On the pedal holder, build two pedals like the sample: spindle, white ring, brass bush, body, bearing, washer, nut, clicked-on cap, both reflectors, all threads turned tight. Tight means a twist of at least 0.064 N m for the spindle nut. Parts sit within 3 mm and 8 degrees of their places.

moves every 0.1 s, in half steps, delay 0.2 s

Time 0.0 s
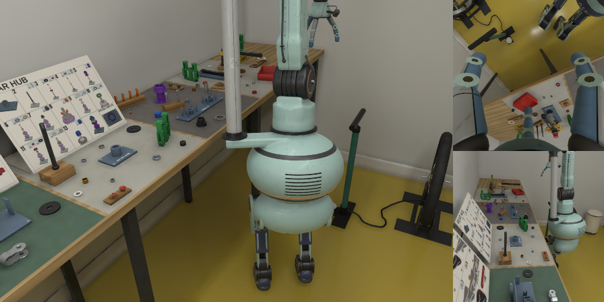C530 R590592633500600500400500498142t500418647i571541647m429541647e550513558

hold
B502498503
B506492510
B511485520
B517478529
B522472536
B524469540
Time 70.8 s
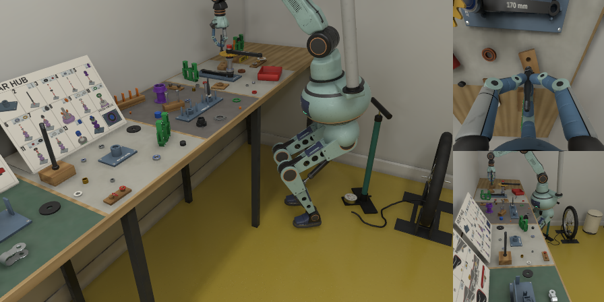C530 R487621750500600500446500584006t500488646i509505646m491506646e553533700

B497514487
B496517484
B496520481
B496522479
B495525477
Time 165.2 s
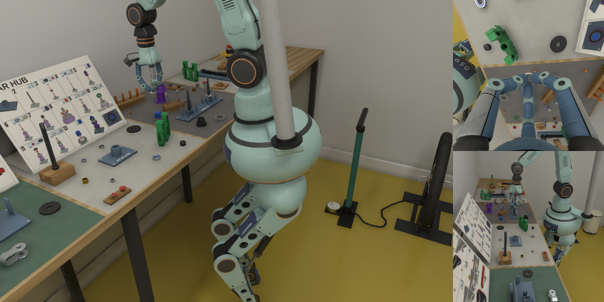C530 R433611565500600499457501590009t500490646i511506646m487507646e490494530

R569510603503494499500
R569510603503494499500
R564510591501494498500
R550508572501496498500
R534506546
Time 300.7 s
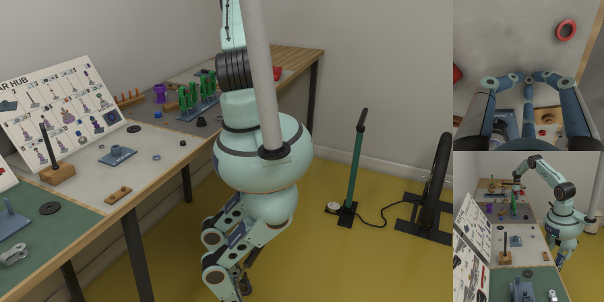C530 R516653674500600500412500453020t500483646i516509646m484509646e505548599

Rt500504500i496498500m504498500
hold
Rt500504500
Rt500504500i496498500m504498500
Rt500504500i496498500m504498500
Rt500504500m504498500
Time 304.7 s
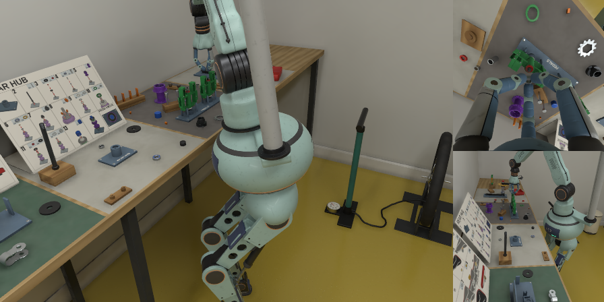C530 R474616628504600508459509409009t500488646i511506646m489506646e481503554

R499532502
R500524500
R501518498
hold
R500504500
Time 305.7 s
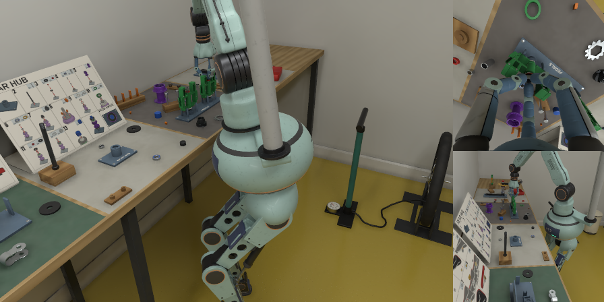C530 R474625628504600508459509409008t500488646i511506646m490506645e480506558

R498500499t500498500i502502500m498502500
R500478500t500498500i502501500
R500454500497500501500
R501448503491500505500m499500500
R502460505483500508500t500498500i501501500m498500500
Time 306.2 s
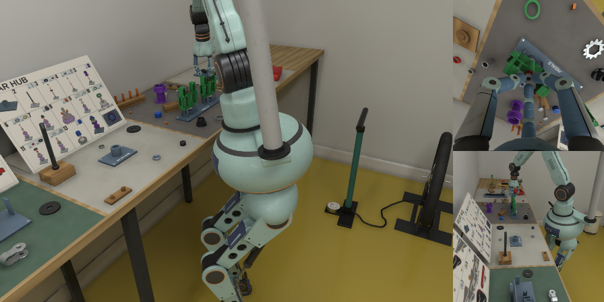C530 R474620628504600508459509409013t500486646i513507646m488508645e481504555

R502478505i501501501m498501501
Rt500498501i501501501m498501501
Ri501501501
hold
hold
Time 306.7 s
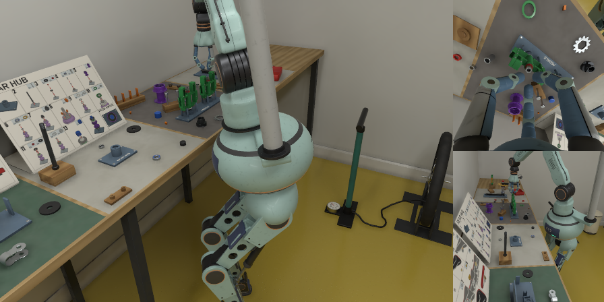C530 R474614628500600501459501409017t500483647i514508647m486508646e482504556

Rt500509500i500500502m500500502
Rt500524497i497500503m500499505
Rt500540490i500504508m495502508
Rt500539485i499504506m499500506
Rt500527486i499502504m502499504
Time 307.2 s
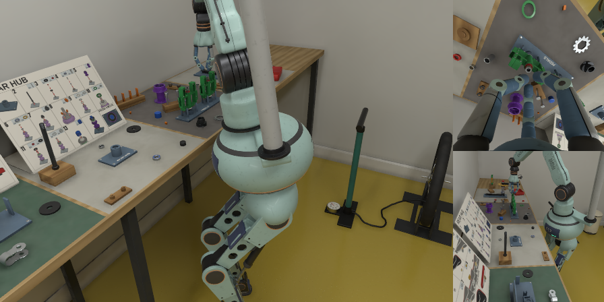C530 R474614628500600501459501409012t500505645i514510651m484509652e482504556

Ri498500501
Rt500502499i496498499m504497499
Rt500495504i495497496m506496495
Rt500487508i495495485m505497484
Rt500475513i501497468m500501467
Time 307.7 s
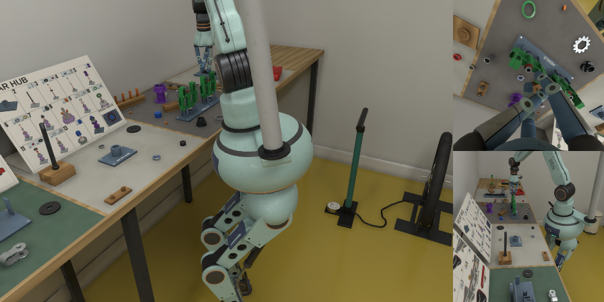C530 R474614628500600501459501409023t500530634i511511654m487506654e482504556

Rt500477510i506499460m496503460
Rt500483507i508503471m492506472
Rt500487507i503504483m497505481
Rt500491503i503503493
Rm498502497
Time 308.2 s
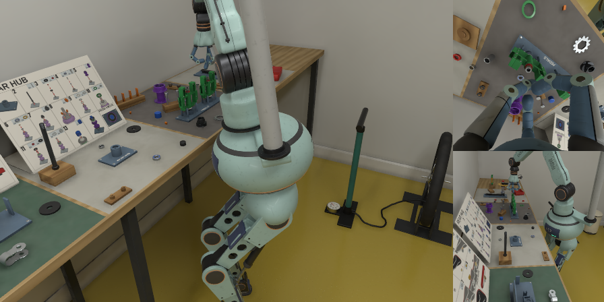C530 R474614628500600501459501409009t500505645i514508612m486508612e482504556

R500502500i502501497
R500510500500490500500
R500520500500480500500
R500524500500474500500
R502526501500474500500
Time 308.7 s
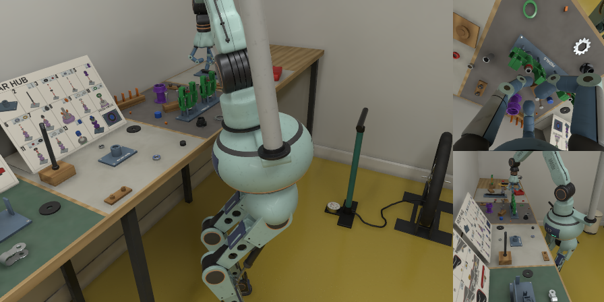C530 R474616628500600501466501406010t500500646i517509608m484510609e482505557

R500526500500474500500
R500524500500476500500
R501520503500484500500
R501516507
R501510507t500499501
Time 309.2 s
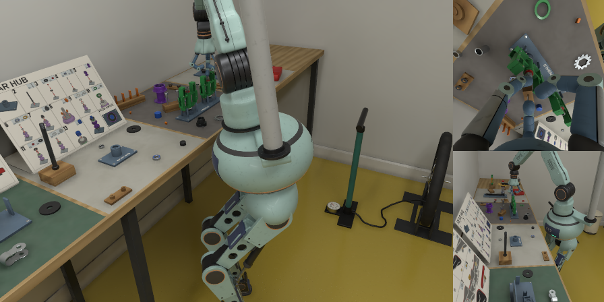C530 R474623629500600500487500401010t500501646i517509608m484510609e481507561

hold
hold
Rt500494504
R501506498500508500500t500493504
R500506496500548500500t500492505
R499506493498590499500t500491505
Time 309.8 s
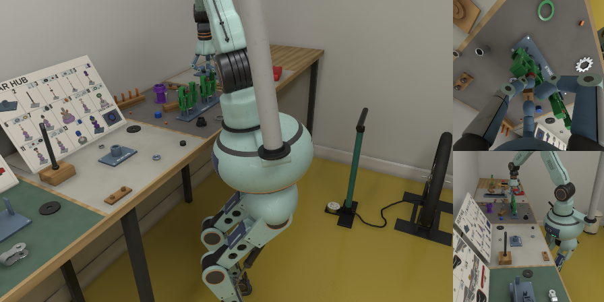C530 R474623630500600501487501401012t500504644i517509608m484510609e481507561

R499506493498608499500t500491505
R499506497500614500500t500491505
R499508497500614500500t500491505
R501508498500614500500t500491505
R500508500498612499500
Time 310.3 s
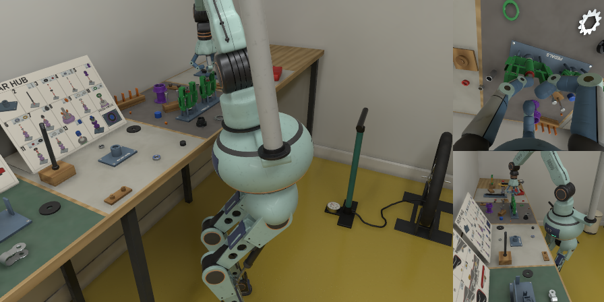C530 R474623629500600501417500445010t500501645i517509608m484510609e481507561

R500508500498612499500t500491505
R500510500498614499500
R500510500500614500500t500492505
R500510500500614500500
R498510499500614500500
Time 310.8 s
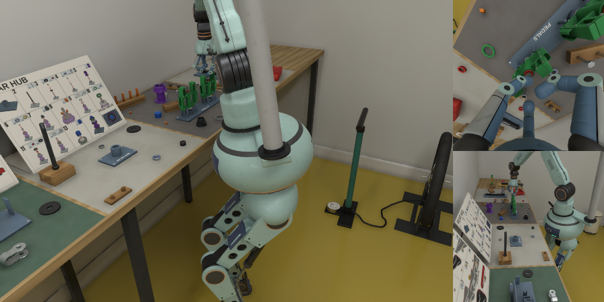C530 R474623628500600500410500544010t500500646i517509608m484510609e481507561

R500510500498612499500t500491505
R500510500497612501500
R500510500499614502500
R500510500500614500500
R500510500498614499500
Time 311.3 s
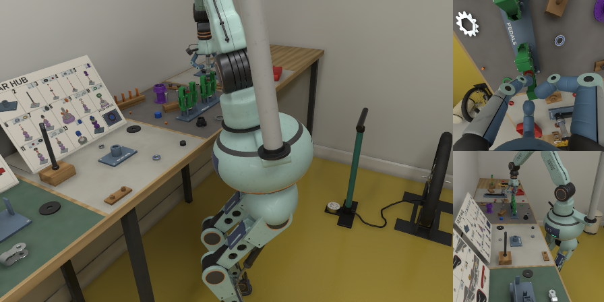C530 R474623628500600500493500600010t500500647i517509608m484510609e481507560

R500510500498614499500t500491504
R500510500500614500500
R500510500500614500500
R500510500500616500500
R500510500500614500500
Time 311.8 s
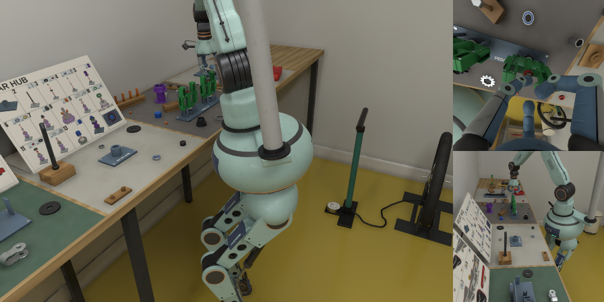C530 R474623628500600500583500556010t500500647i517509608m484510609e481507561

R498510499500612500500
R500510500500612500500
R500510500500612500500
R500510500500614500500t500491504
R500510500500616500500
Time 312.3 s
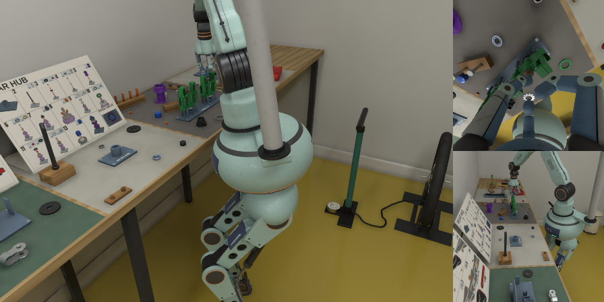C530 R474623628500600500590500457010t500500647i517509608m484510609e481507561

R500506500500608500500
R502494496500568500500
R501480494
R500482496t500497502
R501492498t500506497
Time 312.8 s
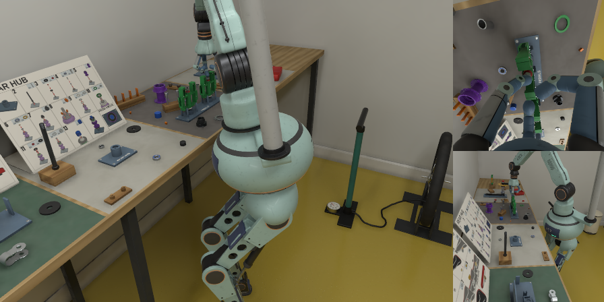C530 R474622628499600500530500405014t500493650i517509608m484510609e482506559

Rt500508496
hold
R500500500500496500500
R499500502500460500500
R499502502500416500500
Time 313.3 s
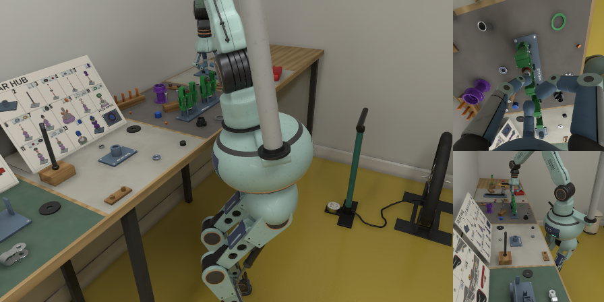C530 R474620627500600500530500405010t500499647i517509608m484510609e482505558

R498502504500394500500
R498502504500388500500
R499502502500390500500
R499502502500388500500
R499500502500388500500
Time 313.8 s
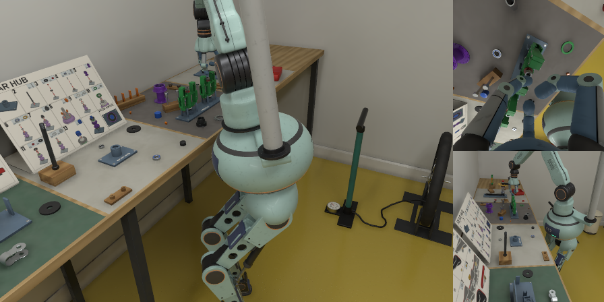C530 R474620628500600500590500457010t500499647i517509608m484510609e481506559

R500500500500390500500
R502500501500390500500
R502500501500390500500
R500502500499390502500
R500502500499388502500
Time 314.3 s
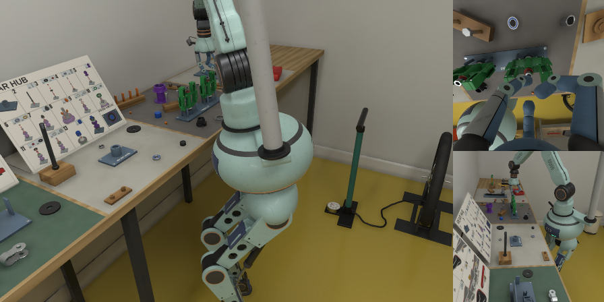C530 R474620628500600500582500557010t500499647i517509608m484510609e481506559

R500500500500388500500
R500500500500388500500
R500500500500388500500
R500500500500390500500
R500500500500388500500
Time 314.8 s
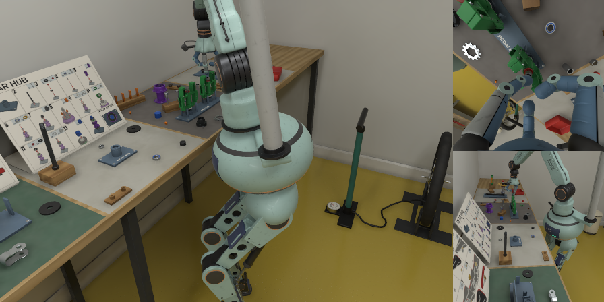C530 R474621628500600500493500600010t500499647i517509608m484510609e481506559

R500500500500388500500
R500500500500390500500
R500500500500390500500
R500500500500388500500
R500500500500388500500
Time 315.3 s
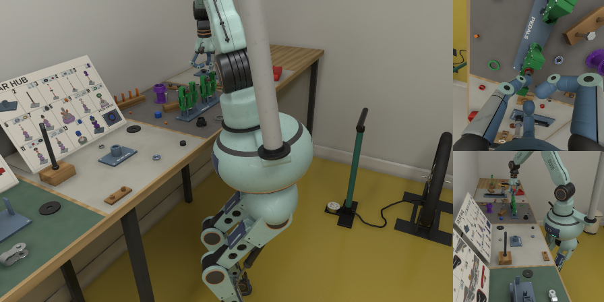C530 R474621628500600500410500544010t500499647i517509608m484510609e481506559

R500500500500390500500
R500500500500388500500
R500500500500388500500
R500500500500388500500
R500508500500390500500
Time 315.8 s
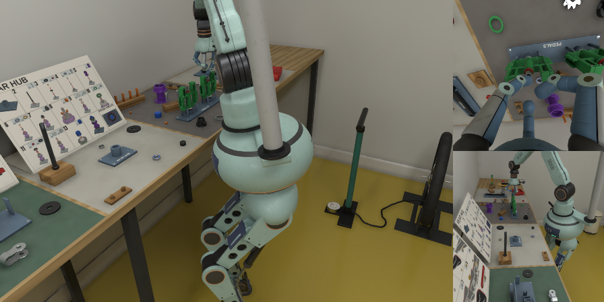C530 R474621628500600500417500444010t500499647i517509608m484510609e481506559

R500514500500394500500
R501516503500432500500
R501516507500474500500
hold
R499508502500500500500
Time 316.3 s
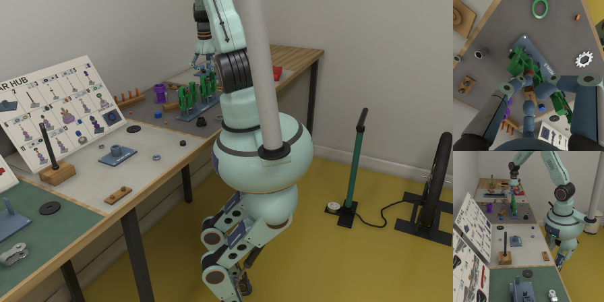C530 R474623629500600500484500401010t500501646i517509608m484510609e481507561

Rt500496503
hold
R501506498500506500500t500494504
R500506496500542500500t500493504
R499506493500586500500t500493504
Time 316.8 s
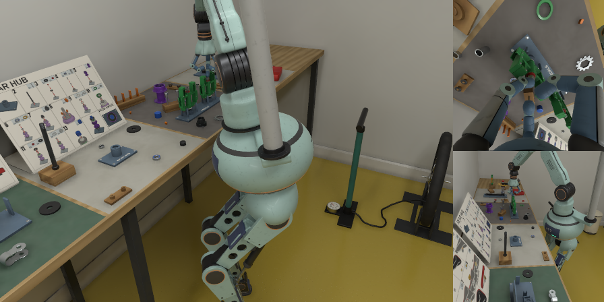C530 R474624629500600500485500401012t500504644i517509608m484510609e481508562

R499506493500610500500t500492505
R499508497500614500500
R500508500498612499500t500492505
R500508500498614499500t500491505
R500508500500614500500
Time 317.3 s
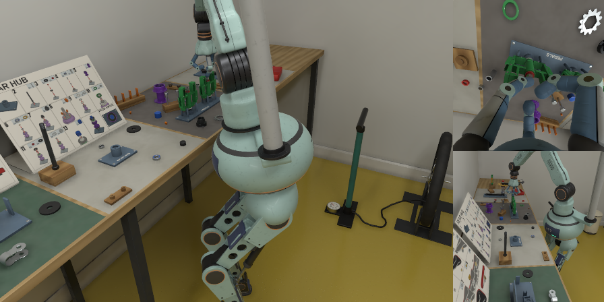C530 R474623628500600501417500444011t500503645i517509608m484510609e481507561

R501510498500612500500t500491505
R500510500498614499500
R500510500498616499500t500490505
R500510500498614499500
R500510500500614500500
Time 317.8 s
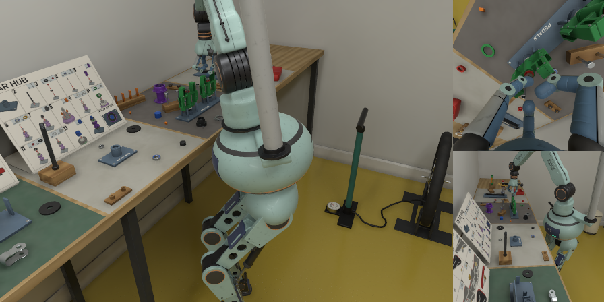C530 R474623628500600500410500543010t500501646i517509608m484510609e481507561

R500510500500614500500
R500510500498614499500t500491504
R500510500498614499500
R500510500500614500500
R500510500500614500500t500491504
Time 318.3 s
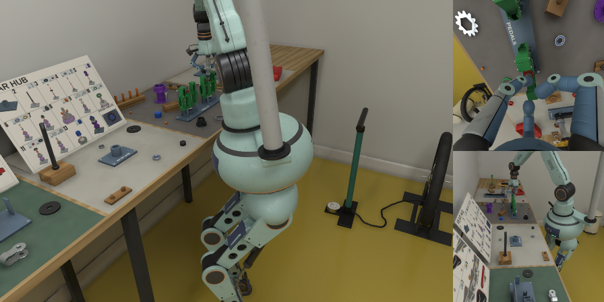C530 R474623628500600500492500600010t500500647i517509608m484510609e481507561

R500510500500614500500
R500508500500614500500
R500508500500614500500
R500508500500614500500
R500508500500614500500t500492505
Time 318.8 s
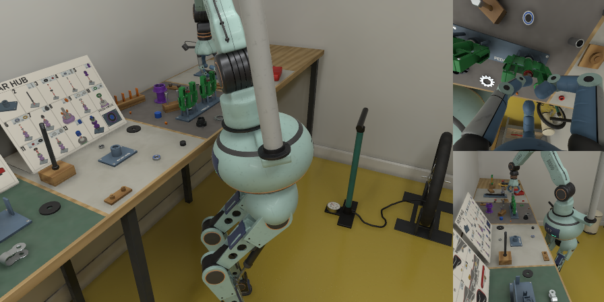C530 R474623628500600500582500557010t500499646i517509608m484510609e481507561

R500508500500614500500
R500508500500614500500
R500510500500616500500
R500510500500614500500
R500510500500614500500
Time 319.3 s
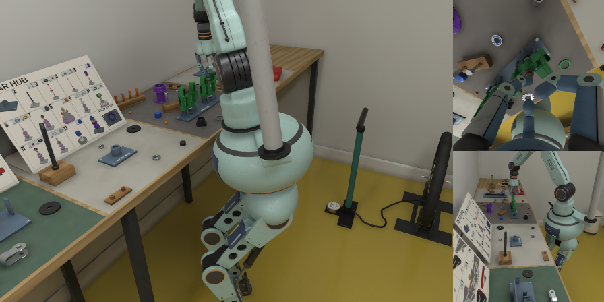C530 R474623628500600500591500458010t500500647i517509608m484510609e481507561

R500508500501610498500
R501494498501574498500
R501482494500530500500
R503484495t500494502
R501492498t500505497
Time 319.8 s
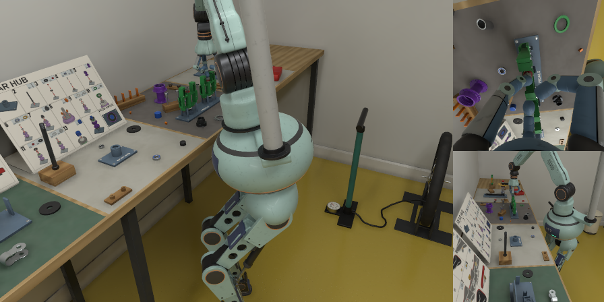C530 R474622628500600500530500404013t500494650i517509608m484510609e481506559

Rt500508496
hold
hold
R500500500500468500500
R499500502500422500500
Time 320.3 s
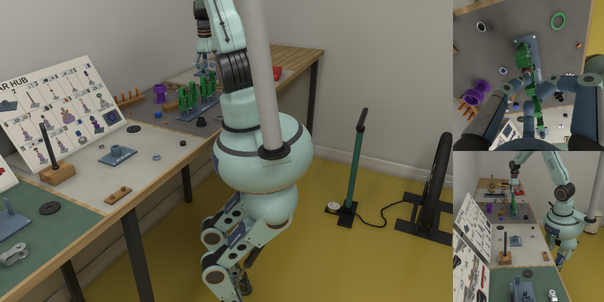C530 R474620627500600500529500404010t500499647i517509608m484510609e482506559

R498502504500396500500
R498502504500388500500
R499502502500388500500
R501502503500390500500
R501502503500390500500
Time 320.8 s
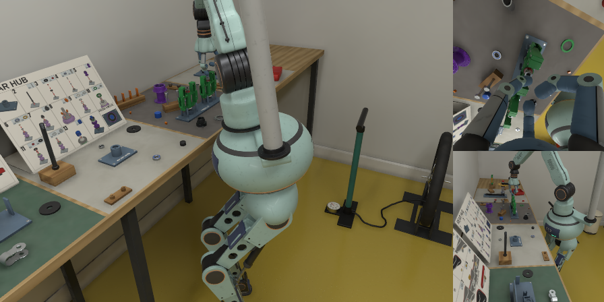C530 R474621628500600500588500453010t500500647i517509608m484510609e481506559

R500500500499388502500
R500500500499388502500
R500500500500388500500
R500500500500390500500
R500500500500390500500
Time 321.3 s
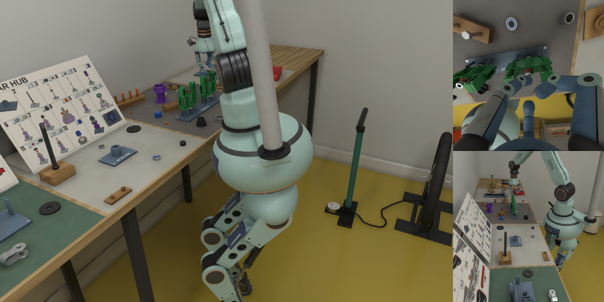C530 R474621628500600500585500553010t500500647i517509608m484510609e481506560

R500500500500390500500
R500500500500388500500
R500500500500388500500
R500500500500388500500
R500500500500388500500
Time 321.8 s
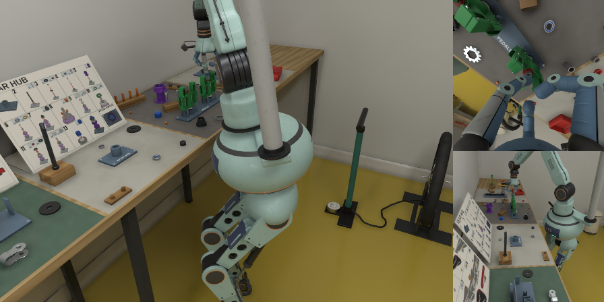C530 R474621628500600500498500600010t500500647i517509608m484510609e481506559

R500500500500388500500
R500500500498390499500
R500500500498388499500
R500502500500390500500
R500502500499388502500
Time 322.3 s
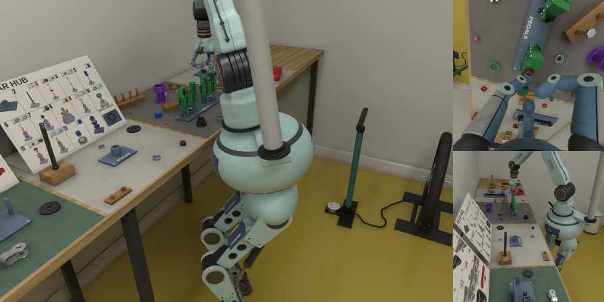C530 R474621628500600500412500548010t500500647i517509608m484510609e481506559

R500500500500388500500
R500500500500388500500
R500500500500390500500
R500500500500390500500
R500506500500390500500
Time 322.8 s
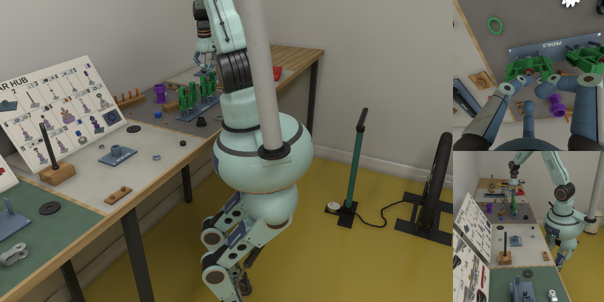C530 R474621628500600500415500448010t500500647i517509608m484510609e481506560

R500512500500388500500
R501516503500422500500
R502516505500466500500
R501512507
hold
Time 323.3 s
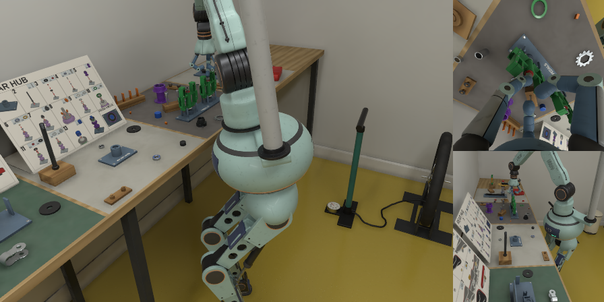C530 R474623629500600500484500401010t500501646i517509608m484510609e481507561

hold
R500506496500548500500t500495503
R500506491500594500500
R499506493500612500500t500494503
R499506497500612500500t500494503
